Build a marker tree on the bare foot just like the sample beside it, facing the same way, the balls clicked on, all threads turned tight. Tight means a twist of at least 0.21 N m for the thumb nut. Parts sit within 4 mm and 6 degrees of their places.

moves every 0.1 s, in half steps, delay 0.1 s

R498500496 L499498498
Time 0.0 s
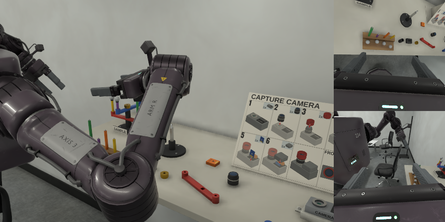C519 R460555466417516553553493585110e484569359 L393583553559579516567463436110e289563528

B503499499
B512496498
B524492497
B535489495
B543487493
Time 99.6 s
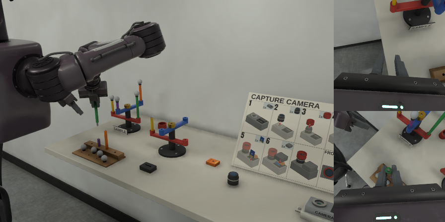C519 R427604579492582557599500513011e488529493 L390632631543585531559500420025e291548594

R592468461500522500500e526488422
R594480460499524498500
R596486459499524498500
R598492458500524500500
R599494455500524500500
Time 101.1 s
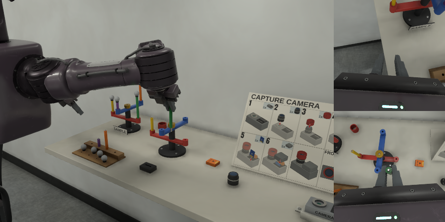C519 R507605551528582550587500451011e494540443 L391632631543585531559500420025e291549593

R533538514
R517526514500502500500
R506512506
hold
R496498497
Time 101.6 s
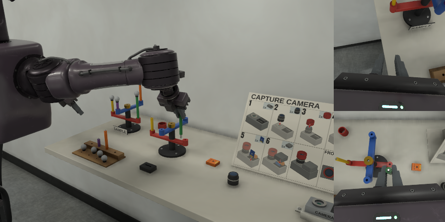C519 R512612554529582549586500449011e495541446 L391632631543585531559500420025e291549593

hold
hold
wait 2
R497498499
hold
hold
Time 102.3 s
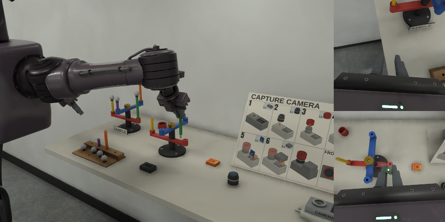C519 R512612554529582549586500449011e495541446 L391632631543585531559500420025e291549593

hold
R510500518
R521502534
R522506536
R516510530502500499500
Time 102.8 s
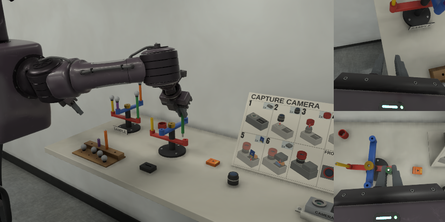C519 R516613560529582549586500449011e496540452 L391632631543585531559500420025e291549593

R509514516
R501518502
R498518496
R500520496
R499524498
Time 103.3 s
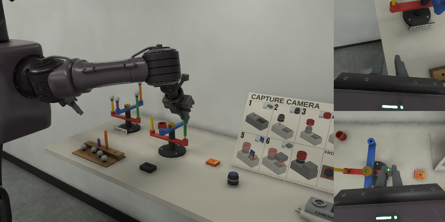C519 R517618562529582550586500449011e496542455 L391632631543585531559500420025e291549593

R499526498
R499516498
hold
hold
R499500498500500500514
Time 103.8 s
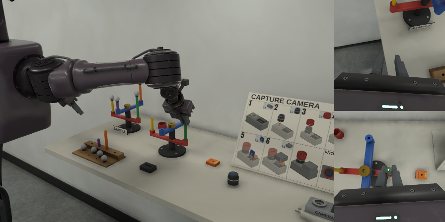C519 R517622562529582550586500449011e496543455 L391632631543585531559500420025e291549593

hold
hold
hold
hold
hold
R496490493
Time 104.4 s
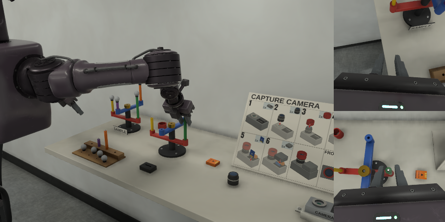C519 R517622562529582549586500449025e496543455 L391632631543585531559500420025e291549593

R489470481e498488488
R480448468e494482469
R469430456
R454428454500496500500
R432444467500490500500
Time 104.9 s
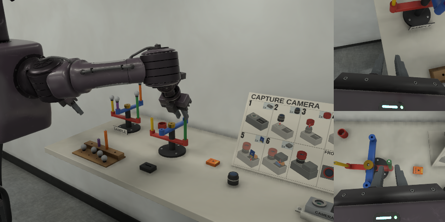C519 R512610555529582550586500449025e494540445 L391632631543585531559500419025e291548593

R412472482498486501500
R400500500498484501500
R396520514500482500500
R396526518500480500500e507488542
R395528517500478500500
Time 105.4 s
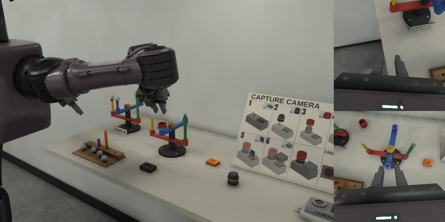C519 R486607554522582553593500463025e495539448 L391632631543585531559500420025e291549594

R395528517500478500500
R394530515500480500500
R397528516501480502500
R397528516501480502500e498494579
R397530516500480500500
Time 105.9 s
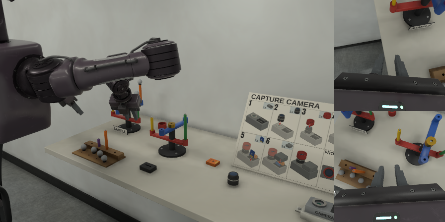C519 R458616559511582557598500482025e496537467 L391632631543585531559500420025e291549593

R401530515500480500500
R413528516500482500500
R431526515500486500500
R455522513501492502500
R477516508501496502500
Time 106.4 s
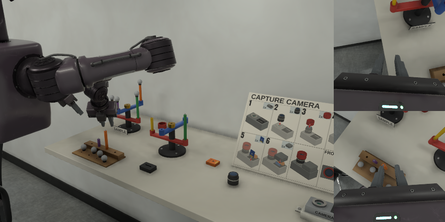C519 R434624565502582557600500497025e492540487 L390632631543585531559500420025e291548593

R491508500
hold
R501498497
hold
hold
hold
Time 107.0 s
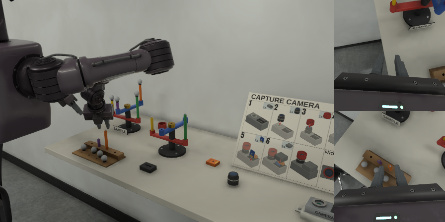C519 R432626566501582557600500499025e492541489 L390632631543585531559500420025e291548593

R503498496
hold
R502498495
hold
hold
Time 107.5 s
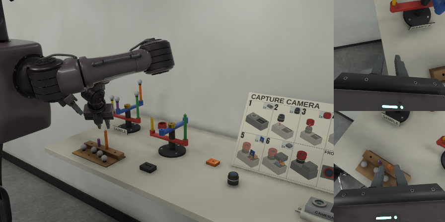C519 R433625566501582557600500499025e492541488 L390632631543585531559500420025e291548593

R502520504e498506508
R500540509
R500548512
R502548512
R500542509
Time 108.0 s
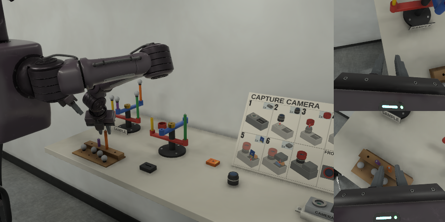C519 R433634568501582557600500498025e492545491 L390632631543585531559500420025e291549593

R500532504 L500498496
R501516502
hold
hold
R498498496500500500475
hold
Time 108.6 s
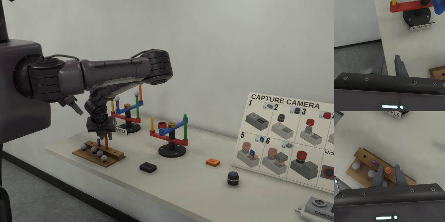C519 R433640570501582557600500499025e491549492 L390632631543585531559500420025e291549593

hold
hold
hold
hold
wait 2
R501476497
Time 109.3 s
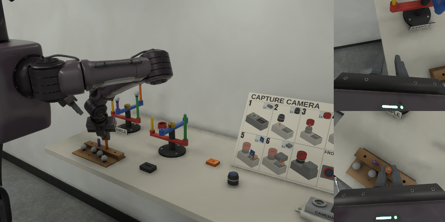C519 R433640570501582557600500499011e491549493 L390632631543585531559500420025e291549593

R504454498
R516440500
R534434504500504500500
R559438508500508500500e509460463
R582446512500512500500
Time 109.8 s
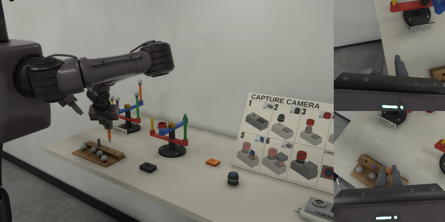C519 R440625571503582557600500496011e493540486 L390632631543585531559500420025e291549593

R594454517500514500500
R599460519500514500500
R598466517500514500500
R598470517502514499500
R601470518502514499500
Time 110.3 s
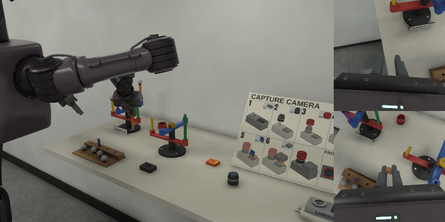C519 R467614576510582557598500482011e495537473 L390632631543585531559500420025e291549593

R600472516500514500500e499490487
R600474516500514500500
R599474519501514497500
R601476518501514497500
R598476517500514500500
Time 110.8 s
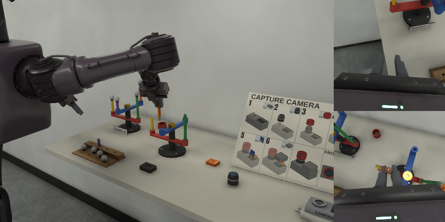C519 R496607581518582555595500469011e495535471 L390632631543585531559500420025e291549593

R590480514500512500500
R577486512500510500500
R555494509500508500500
R534500504502506499500
R516502500
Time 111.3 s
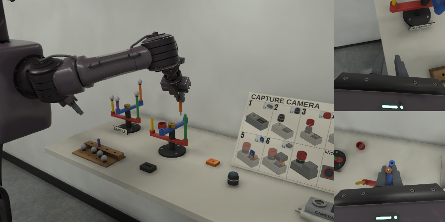C519 R515605585522582553592500461011e495536474 L391632631543585531559500420025e291549593

hold
hold
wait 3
R496498497
hold
hold
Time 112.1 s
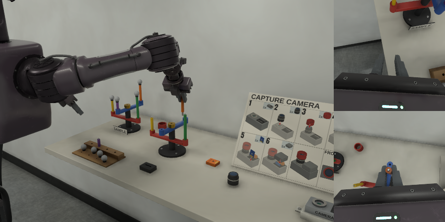C519 R515605585522582553592500461011e495536474 L391632631543585531559500420025e291549593

hold
R507500517
R515502535e490498549
R515508535e489498547
R512514526
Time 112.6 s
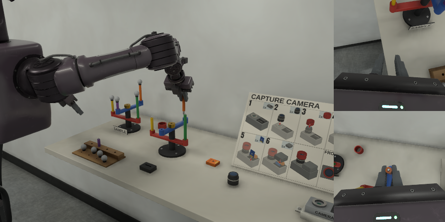C519 R517606591522582553592500461011e494535480 L391632631543585531559500420025e291549593

R506516511
R502516499
R499518494
R500520496
R499524498
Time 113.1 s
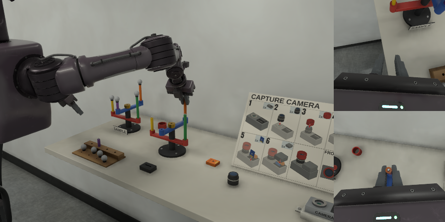C519 R518611593523582553592500461011e493538483 L390632631543585531559500420025e291549593

R499524498
R499514498
hold
R498500496
hold
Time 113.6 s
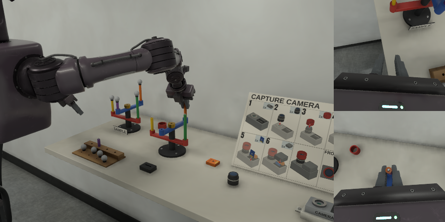C519 R518615593523582553592500461011e494539483 L390632631543585531559500420025e291549593

R499500498500500500514
hold
hold
hold
hold
hold
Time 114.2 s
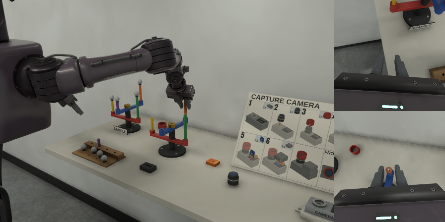C519 R518615593523582553592500461025e494540483 L390632631543585531559500420025e291549593

R499494494
R495478482
R489460472
R481440458
R469428448500500500496
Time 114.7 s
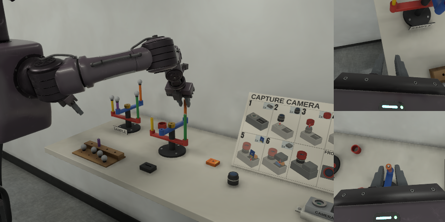C519 R517609589523582553592500461025e495536476 L391632631543585531559500420025e291549593

R452440449498496501500
R433462457498494501500
R417494470500490500500e499492482
R408520482500488500500
R405536488498488501500
